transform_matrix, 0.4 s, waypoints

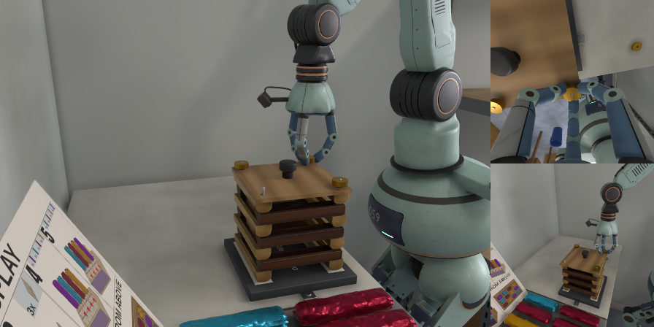R 295 89 194, 0 1 -100, -67 -74 0, 20, tips 0 -18 146, 16 8 146, -14 11 146. Base. Camera 637 850 444, -25 -92 -31, -96 27 0
matrix: 0.744 -0.668 0.001 0.295 -0.668 -0.744 0.006 0.089 -0.003 -0.005 -1.000 0.194; gripper: 0.020; thumb: 0.000 -0.018 0.146; index: 0.016 0.008 0.146; middle: -0.014 0.011 0.146
base: 0.000 0.000 0.000

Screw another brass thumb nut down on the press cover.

matrix: 0.745 -0.667 0.001 0.296 -0.667 -0.745 0.005 0.090 -0.003 -0.004 -1.000 0.195; gripper: 0.021; thumb: 0.000 -0.020 0.146; index: 0.018 0.009 0.146; middle: -0.016 0.012 0.146
